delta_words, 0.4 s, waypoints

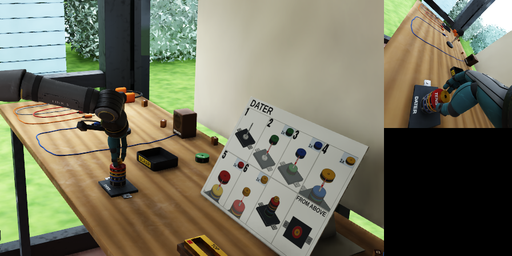R -184 575 1371, 0 100 0, 16 0 99, 32, tips 12 17 104, 20 62 105, 5 61 105. Base. Camera 1459, 1 33 94, 100 -4 0

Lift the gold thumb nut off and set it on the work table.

R left 2 up 2 near 1 cw 54 open 1t500500500i500500500m500500500
